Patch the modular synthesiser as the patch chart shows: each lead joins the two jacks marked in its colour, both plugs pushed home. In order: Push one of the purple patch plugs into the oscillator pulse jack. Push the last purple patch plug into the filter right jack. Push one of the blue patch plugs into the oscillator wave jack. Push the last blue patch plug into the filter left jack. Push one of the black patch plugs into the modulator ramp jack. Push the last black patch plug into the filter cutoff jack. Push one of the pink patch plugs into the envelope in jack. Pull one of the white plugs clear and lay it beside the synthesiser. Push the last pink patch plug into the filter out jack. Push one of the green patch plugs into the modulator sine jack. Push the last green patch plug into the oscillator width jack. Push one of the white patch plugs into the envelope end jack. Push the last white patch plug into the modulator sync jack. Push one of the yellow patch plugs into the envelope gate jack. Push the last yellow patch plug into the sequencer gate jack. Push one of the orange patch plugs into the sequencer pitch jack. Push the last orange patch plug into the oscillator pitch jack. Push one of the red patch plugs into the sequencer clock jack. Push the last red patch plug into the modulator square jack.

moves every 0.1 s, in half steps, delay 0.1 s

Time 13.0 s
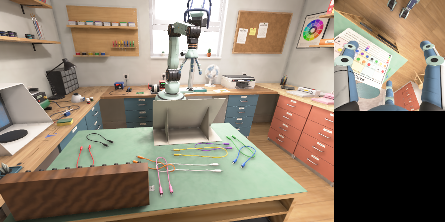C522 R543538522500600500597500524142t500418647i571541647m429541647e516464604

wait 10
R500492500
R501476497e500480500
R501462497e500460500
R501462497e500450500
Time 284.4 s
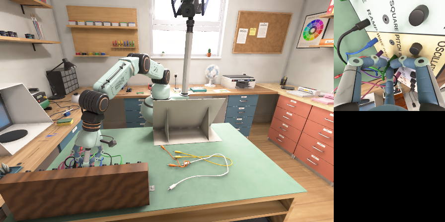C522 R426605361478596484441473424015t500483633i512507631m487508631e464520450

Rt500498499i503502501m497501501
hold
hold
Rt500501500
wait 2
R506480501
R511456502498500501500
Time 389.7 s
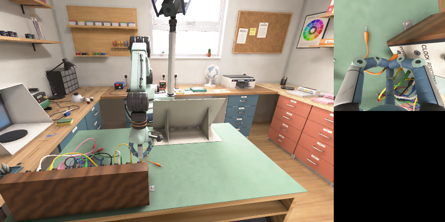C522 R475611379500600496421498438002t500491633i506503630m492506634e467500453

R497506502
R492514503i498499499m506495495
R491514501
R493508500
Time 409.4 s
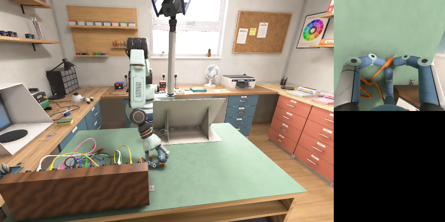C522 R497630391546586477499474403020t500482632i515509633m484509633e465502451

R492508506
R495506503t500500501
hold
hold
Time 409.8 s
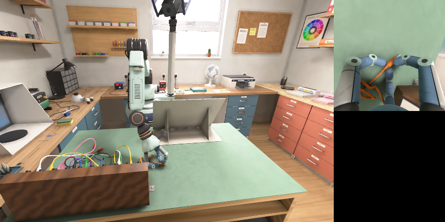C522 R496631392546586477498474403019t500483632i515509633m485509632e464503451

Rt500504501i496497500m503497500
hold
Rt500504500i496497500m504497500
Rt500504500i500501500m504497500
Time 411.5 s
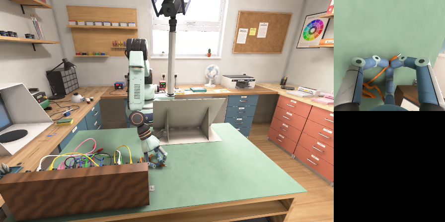C522 R496631392546586476499474403007t500490632i510506629m490507633e464503450

R494456499494502499500i498499500
R486430497493504500500t500504498i499500501m504496497
R476414497493504500500m504496497
R467406494497508499500
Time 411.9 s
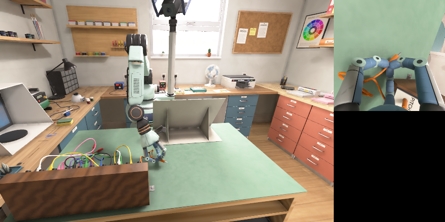C522 R494622392546585473497471404003t500491632i507504629m492507632e463496455

R462404490506512501500t500504498i500500501
R460410489519516506500i499499500m505495496
R460412489530522516500t500505497m506495495
R455414488529528528500
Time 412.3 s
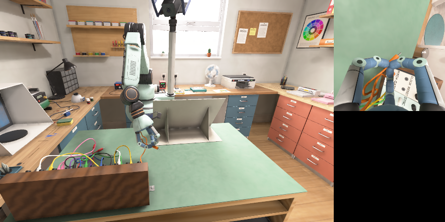C522 R486602390542587473489475404003t500491633i507504629m492507633e460483465

R448416485524536542500t500505497i499499500
R443424481513546554500
R435434477504548558500
R422452469496544547500
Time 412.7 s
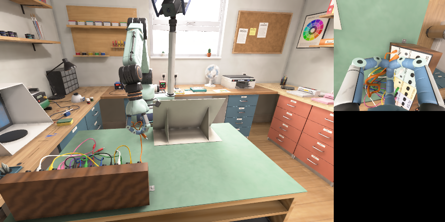C522 R474585387510598481469485406002t500492633i506504629m492507633e463477472

R413478463493534529500
R407508460496526515500
R408528459497520507500
R410542455498516504500
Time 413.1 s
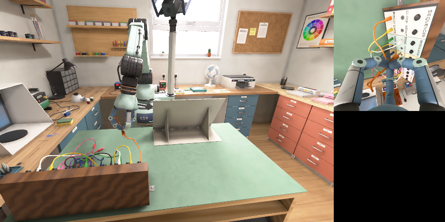C522 R455579380481596479450473418002t500492633i506504629m492507633e462479470

R419548457499514503500
R438562460501510502500
R462570466501506502500
R484560477501502502500
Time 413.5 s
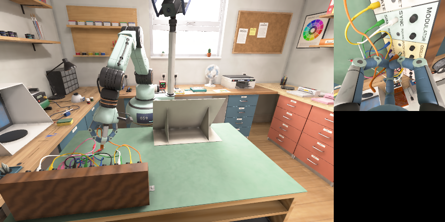C522 R438590371478596482442472423002t500492633i506504629m492507633e456490459

R496540488
R501520497500500500500t500504497i500500501m505495496
hold
hold
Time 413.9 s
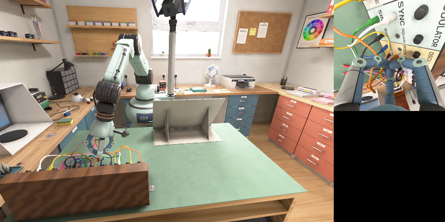C522 R436599367477596483441473424002t500491633i506504629m492507633e455497454

Ri500499500
R500504500
R497512499
R496520498
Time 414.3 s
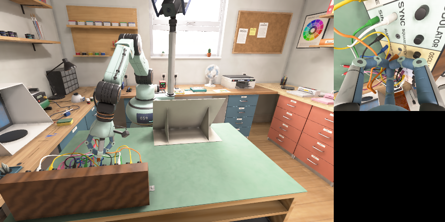C522 R436599367477596483441473424002t500491633i506504630m492507633e454497454

R498518497
R499514496
hold
hold
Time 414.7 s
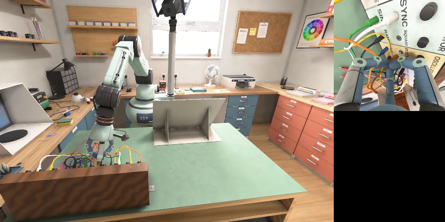C522 R436603367478596483441473424002t500491633i506504630m492507633e454500452

hold
hold
R493504497
R489508495
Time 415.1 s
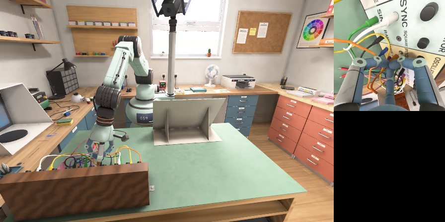C522 R435603367478596483441473424002t500491633i506504630m492507633e454500452

R489510495t500505497i499499500
R492508498
R494504499
R496504498
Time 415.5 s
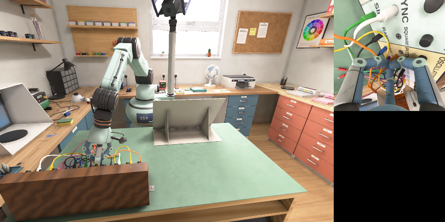C522 R433605366478596483441473424002t500491633i506504630m492507633e453501451

R498504497
R501502494m506494495
R510496490
R517492483t500506496i498499499m507494494
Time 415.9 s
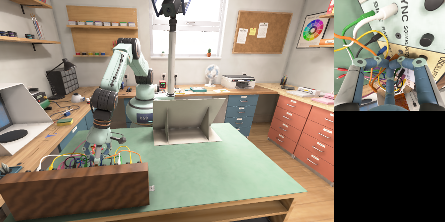C522 R433605366478596483441473424002t500491633i506504630m492507633e453502451

R515496483i498498498m508494494
R505504487t500507496i497498498
hold
R501504494
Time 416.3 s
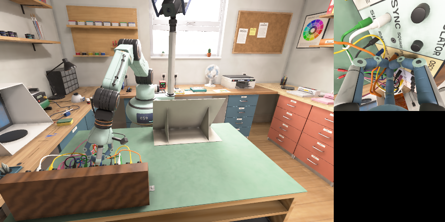C522 R435604363477596484441473424002t500491633i506504630m491507633e454503450

hold
hold
R501506494t500509494i495497496m511492491
R500508493t500514490i489493490m518488484
R500512490t500519484i483489482m524485475
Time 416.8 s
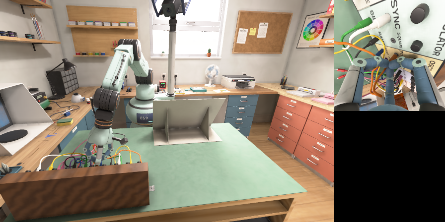C522 R435604363477596483441473424002t500491633i506504630m491507633e454504450

R501514487
hold
Rt500519484m524484475
hold
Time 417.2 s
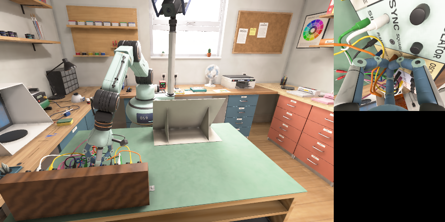C522 R435605362477596484441473424001t500492633i504504629m491507633e454505449

hold
R501502497t500517486i485491485m522485478
R500500500t500508493i494495494m513491488
R499500503t500493499i508504501m497500497
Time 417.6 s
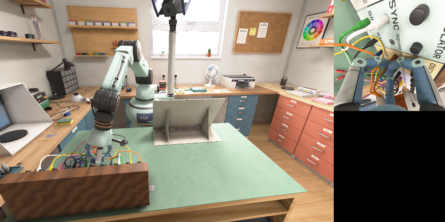C522 R436605362477596483441473424001t500492633i504504629m491507633e454505449

Rt500488501i513506503m491503499
R500498500t500487502m489504500
Rt500492501m492504502
Rt500498500m497502501
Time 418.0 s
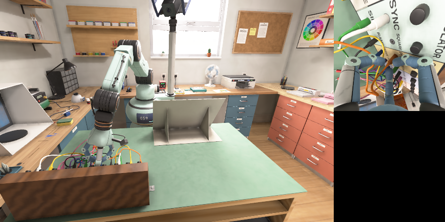C522 R436605363477596483441473424022t500480633i516509631m484509632e454504450

Rt500501499i501501501
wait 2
R506480501499498498500
R511456505497494499500
R512430511501476502500
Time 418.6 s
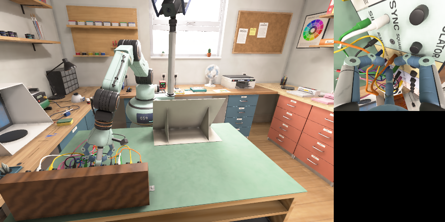C522 R436604363478596483441473424024t500480632i517510633m483510632e454503450

R510418522508458504500
R503426549517450503500
R494444575526446502500i499500500
R488464591529446499500t500504498i495497497m505497497
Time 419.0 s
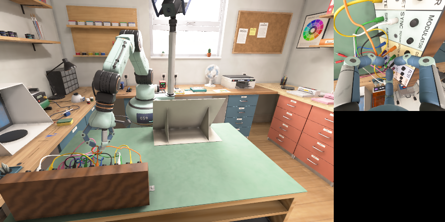C522 R438588368481597482464476410024t500480632i517510633m482510632e455491458

R484480596530448498500t500501500i499500500m500499500
R481492599533450494500t500505497i493496496m507496496
R475500600532450490500t500499501i501500501m499501501
R471510598531452486500t500503499i495497498m505497498
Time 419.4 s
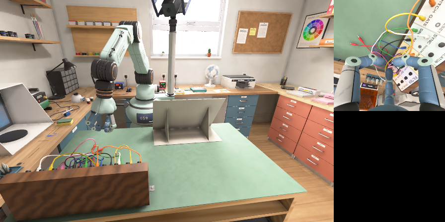C522 R435583389486599497503497400018t500482631i514509631m485508631e452481468

R467516596530454484500t500498502i503502502m498501502
R466522594530456479500m498501502
R465528593527458476500
R461532591527458472500
